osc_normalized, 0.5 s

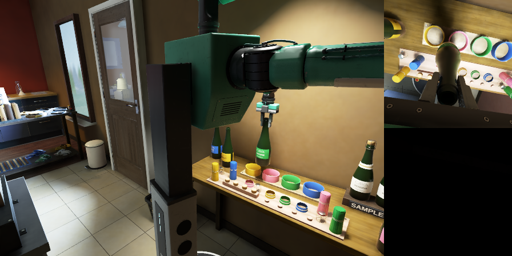R 543 -531 314, 1 0 -100, -79 -61 -1, 63. L 522 96 352, -1 1 -100, 30 -95 -1, 32. Base. Camera -431 -683 700, 49 82 -30, 85 -52 -2

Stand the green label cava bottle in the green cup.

[0.000, -0.002, -0.001, 0.000, 0.000, 0.000, -0.15, 0.389, -0.625, -0.147, 0.004, 0.003, 0.042, 1.00, 0.000, 0.000, 0.000]
